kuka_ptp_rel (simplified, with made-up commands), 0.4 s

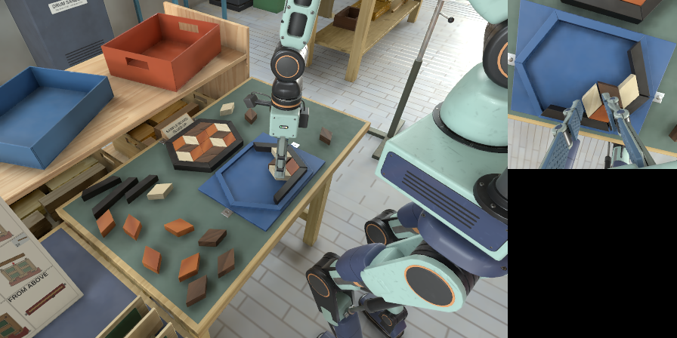R joints -25 42 3 130 -13 8 -6, 335 167 760, -1 1 -100, 71 -70 -1, 39. Torso joints 365. Base. Camera -96 584 1343, 56 -43 -71, -61 -79 0

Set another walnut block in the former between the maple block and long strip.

PTP_REL {A1 -1.88, A2 -2.39, A3 0.88, A4 0.35, A5 -0.16, A6 2.12, A7 -0.04}
GRIP(49.2)
